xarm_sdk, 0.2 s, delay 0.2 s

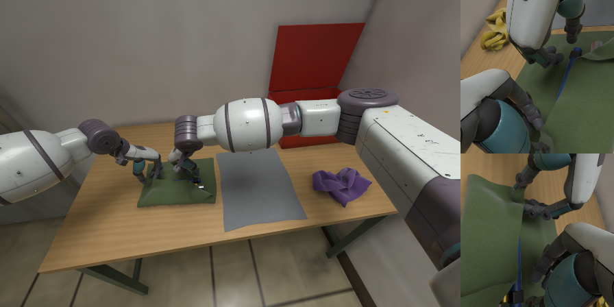R 685 39 862, 4 -33 -94, 65 73 -23, 22, tips 21 37 153, 30 79 154, 6 79 154. L 693 206 856, -15 17 -97, -66 72 23, 19, tips 21 -38 153, 30 -78 155, 6 -78 155. Base. Head -12 45. Camera 206 -17 1421, 69 -15 -71, -21 -98 0
right.set_servo_cartesian([685.5, 39.0, 862.3, -166.6, 13.9, 141.8])
right.set_gripper_position(154)
right.move_thumb(21.4, 37.2, 153.2)
right.move_index(29.9, 79.0, 154.4)
right.move_middle(5.5, 79.2, 154.3)
left.set_servo_cartesian([693.0, 205.6, 855.7, 166.8, 0.2, -137.6])
left.set_gripper_position(137)
left.move_thumb(21.1, -38.1, 153.2)
left.move_index(30.1, -77.6, 154.6)
left.move_middle(6.0, -77.8, 154.6)
base.move(0.0, 0.0, 0.0)
head.move(-12.1, 45.0)

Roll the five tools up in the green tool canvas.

right.set_servo_cartesian([695.8, 31.9, 873.0, -170.2, 11.1, 140.5])
right.set_gripper_position(213)
right.move_thumb(21.4, 33.2, 153.2)
right.move_index(29.9, 82.9, 154.5)
right.move_middle(5.5, 83.2, 154.3)
left.set_servo_cartesian([704.4, 211.4, 866.2, 169.4, 0.3, -136.5])
left.set_gripper_position(193)
left.move_thumb(21.0, -34.4, 153.2)
left.move_index(30.1, -82.3, 154.6)
left.move_middle(6.0, -81.5, 154.6)
